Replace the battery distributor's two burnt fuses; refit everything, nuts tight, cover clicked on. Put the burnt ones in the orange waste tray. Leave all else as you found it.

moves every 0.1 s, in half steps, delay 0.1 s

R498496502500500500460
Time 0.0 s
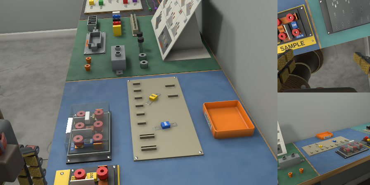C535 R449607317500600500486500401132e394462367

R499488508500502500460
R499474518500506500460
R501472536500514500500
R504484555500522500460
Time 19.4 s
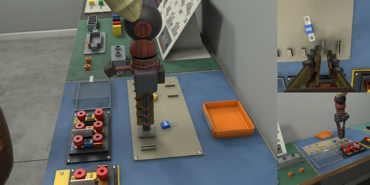C535 R500630405500600501508501400014e430481403

R412474493
R396486491500500500500
R386492491
R388492492
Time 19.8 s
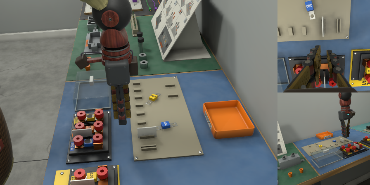C535 R482625404501600501508501400014e418471403

R402492492
R422498493
R448512494
R470524496
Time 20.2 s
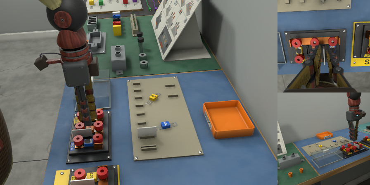C535 R461624403501600501508501400014e406465402

R488518498
hold
hold
hold
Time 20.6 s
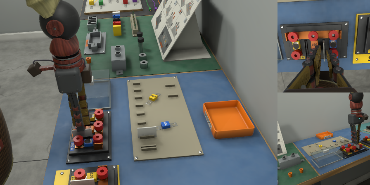C535 R457628402500600501508501400014e407466402

R496496497
hold
hold
hold
hold
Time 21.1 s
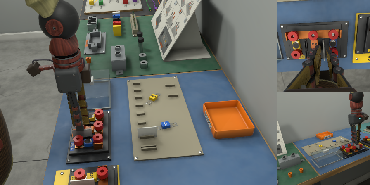C535 R457628402500600501508501400014e407466402

R496504497498500500500
R496510497
R498514498
R498512498
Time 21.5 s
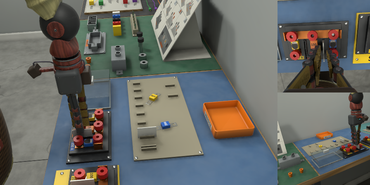C535 R457629402500600500508500400014e408467402

R496506497
hold
hold
R498498500500500498486
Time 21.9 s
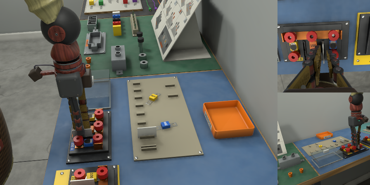C535 R457631402500600500508500400014e409468402

hold
hold
hold
R496496497
